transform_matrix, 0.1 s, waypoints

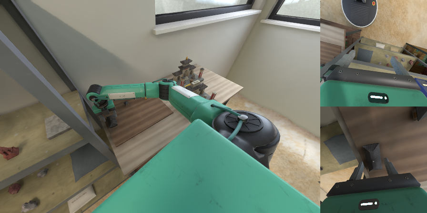R 641 -76 906, 0 0 -100, -20 -98 0, 62. L 316 280 1221, 0 0 -100, 0 100 0, 110. Base. Head -41 48. Camera 114 -50 1477, 50 -44 -75, -66 -75 0
right matrix: 0.979 -0.203 -0.002 0.641 -0.203 -0.979 0.001 -0.076 -0.002 -0.001 -1.000 0.906; gripper: 0.062
left matrix: -1.000 -0.002 -0.005 0.316 -0.002 1.000 0.000 0.280 0.005 0.000 -1.000 1.221; gripper: 0.110
base: 0.000 0.000 0.000
head: -0.718 0.840

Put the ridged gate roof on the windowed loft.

right matrix: 0.981 -0.194 0.002 0.642 -0.194 -0.981 0.001 -0.075 0.002 -0.001 -1.000 0.879
left matrix: -1.000 -0.001 -0.001 0.316 -0.001 1.000 0.001 0.280 0.001 0.001 -1.000 1.222
base: 0.000 0.000 0.001
head: -0.715 0.840
